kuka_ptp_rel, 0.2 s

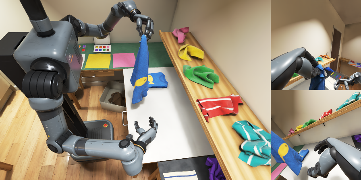R joints -10 18 28 117 88 -85 14, 447 -280 1091, -7 90 -42, 100 8 1, 60, tips 17 8 124, 27 85 125, 6 85 124, -16 85 121. L joints 31 51 -5 136 85 -54 47, 479 35 1390, -9 -81 -58, -82 39 -41, 0, tips 17 -37 124, 24 -51 125, 6 -51 126, -13 -48 121. Torso joints 813. Base. Camera 328 -573 1721, 13 63 -77, 99 -14 5

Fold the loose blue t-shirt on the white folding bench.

R: GRIP(60.4)
L: PTP_REL {A1 -0.04, A2 0.00, A3 0.05, A4 0.01, A5 0.03, A6 -0.01, A7 -0.02}
